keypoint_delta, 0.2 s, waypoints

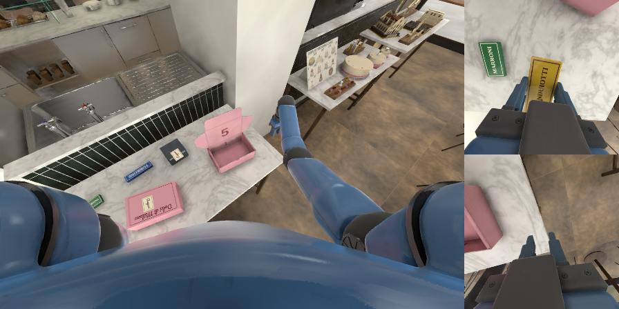R 256 739 572, 0 100 0, 87 0 49, 30. L -684 751 50, 11 99 8, 54 1 -84, 54. Base. Head 0 60. Camera 866, 0 87 50, 100 0 0

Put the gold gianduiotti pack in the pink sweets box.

R500500500 L540489525498500505503500497 B500500500 E499500
